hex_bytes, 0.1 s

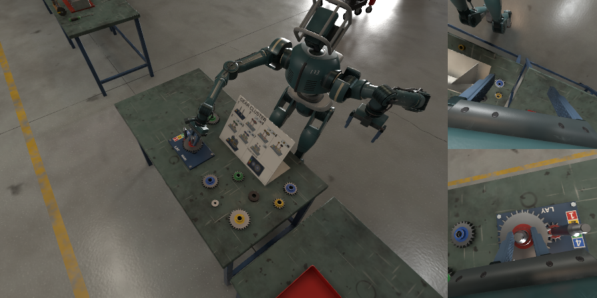R -181 1106 886, -39 86 -32, -63 -1 77, 34. L 580 835 717, 0 100 1, 73 1 -68, 110. Base. Camera 1213, -1 80 60, 100 1 0

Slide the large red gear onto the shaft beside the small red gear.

7B57FC876800800800FE8800800800800800800000800800800
